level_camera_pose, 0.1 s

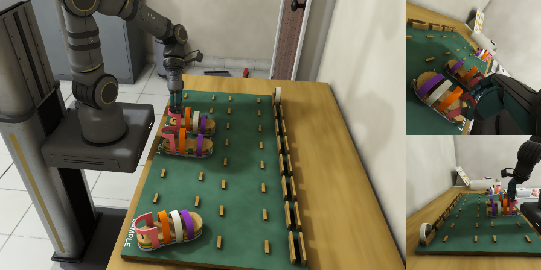R -71 551 864, 6 100 -4, -11 -3 -99, 29, tips 12 19 104, 18 60 106, 3 60 105. Base. Camera 650, 1 61 79, 100 -1 0
R482638466506600496489497401029t500500500i500500500m500500500 B500500500

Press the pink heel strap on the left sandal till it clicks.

R483638465500600500489500401029i500499500
